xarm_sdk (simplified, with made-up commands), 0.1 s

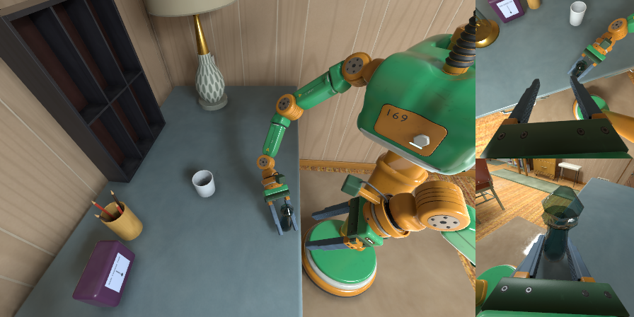R 389 -85 810, 30 83 -48, 94 -33 1, 41. L 422 14 1017, 33 -51 -79, -85 -52 -1, 63. Camera 647 114 1490, -33 -60 -73, -81 57 -10
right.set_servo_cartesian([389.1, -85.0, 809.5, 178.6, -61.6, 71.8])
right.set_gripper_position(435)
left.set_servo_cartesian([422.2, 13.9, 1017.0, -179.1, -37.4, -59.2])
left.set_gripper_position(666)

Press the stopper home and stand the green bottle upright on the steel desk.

right.set_servo_cartesian([389.0, -85.4, 806.2, 178.6, -61.4, 72.1])
right.set_gripper_position(332)
left.set_servo_cartesian([421.7, 14.4, 1017.6, -179.1, -37.4, -59.2])
